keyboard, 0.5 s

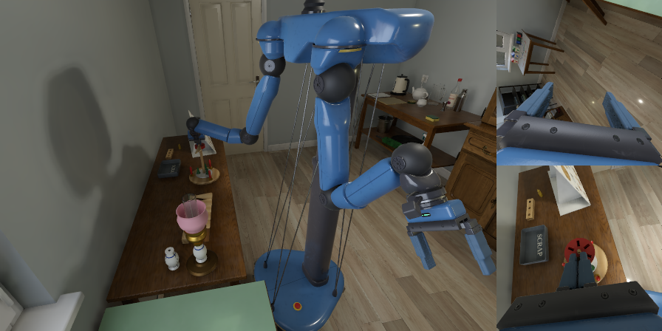R -340 636 1404, -9 78 62, 99 0 13, 7. L 396 439 327, 24 74 -63, -40 67 62, 94. Base. Camera 1668, -2 50 86, 100 5 0

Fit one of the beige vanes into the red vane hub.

R> f8 x7
